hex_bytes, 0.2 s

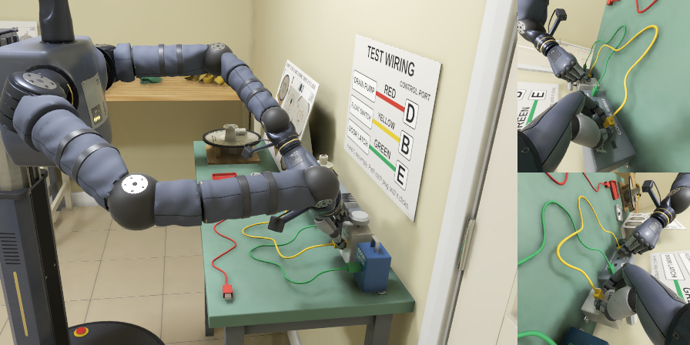R 187 515 885, 54 84 9, -22 4 97, 3, tips 18 35 124, 15 61 126, 7 45 62, -10 43 56, -22 42 51. L 157 513 1079, 55 83 7, -9 -3 100, 3, tips 19 -34 124, 17 -60 125, 6 -45 63, -10 -43 56, -22 -42 51. Camera 566, 1 38 92, 100 -3 0

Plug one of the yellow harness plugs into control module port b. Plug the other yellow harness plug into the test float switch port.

8278137817FB7F07FAFFF8008008008008008008008008008008008008008008008007FF80E7F67F6827FFF800800800800800800800800800800800800800800800
